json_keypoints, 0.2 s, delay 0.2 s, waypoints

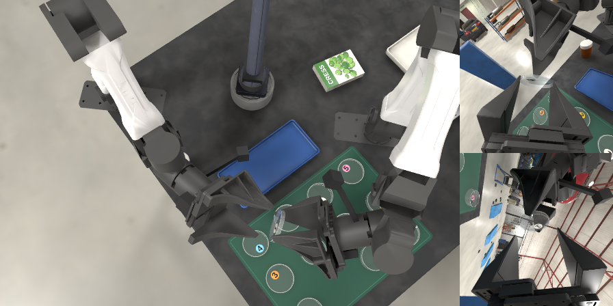R 334 47 194, 56 82 12, -52 24 82, 75. L 340 85 191, 25 -89 -37, -79 2 -61, 57. Camera 472 20 974, -30 -5 -95, -14 99 -1
{"right": {"points": [266.9, -51.1, 180.1, 358.6, 36.3, 155.1, 309.4, 58.6, 233.2]}, "left": {"points": [309.7, 192.2, 235.3, 309.6, 85.7, 167.8, 370.9, 83.9, 214.7]}}

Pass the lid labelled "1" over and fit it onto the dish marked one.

{"right": {"points": [268.0, -30.0, 171.8, 362.0, 54.3, 145.1, 314.1, 78.9, 223.3]}, "left": {"points": [309.8, 192.1, 235.5, 310.3, 86.0, 167.9, 369.9, 83.7, 214.1]}}
